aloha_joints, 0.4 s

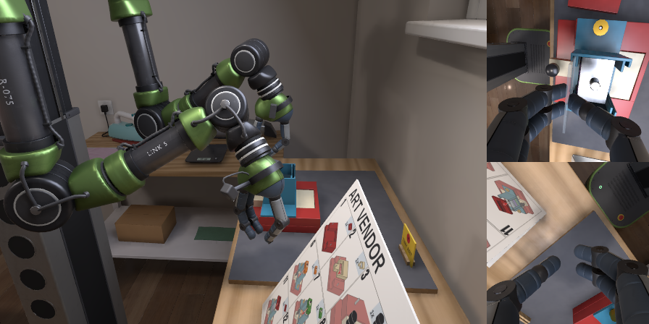R joints -19 -8 124 -31 -90 -133, 431 -159 126, -1 1 -100, -82 57 1, 16, tips 0 -17 145, 12 15 147, -12 16 147. L joints -19 0 128 -9 -97 -166, 427 108 182, -16 0 -99, 99 -3 -16, 0, tips 0 6 144, 12 -7 146, -12 -7 146. Torso joints 730. Base. Camera 481 -717 506, -13 91 -39, 99 12 -5
[-0.339, -0.008, 2.229, -0.151, -1.701, -2.889, 0.00, 0.000, 0.006, 0.144, 0.012, -0.007, 0.146, -0.012, -0.007, 0.146, -0.334, -0.139, 2.160, -0.543, -1.569, -2.322, 0.12, 0.000, -0.017, 0.145, 0.012, 0.015, 0.147, -0.012, 0.016, 0.147, 0.730, 0.000, 0.000, 0.000]

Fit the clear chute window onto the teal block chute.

[-0.338, -0.069, 2.144, -0.149, -1.555, -2.868, 0.00, 0.000, -0.021, 0.126, 0.012, 0.019, 0.131, -0.012, 0.022, 0.130, -0.334, -0.139, 2.159, -0.542, -1.569, -2.322, 0.13, 0.000, -0.018, 0.145, 0.012, 0.016, 0.147, -0.012, 0.016, 0.147, 0.730, 0.000, 0.000, 0.000]
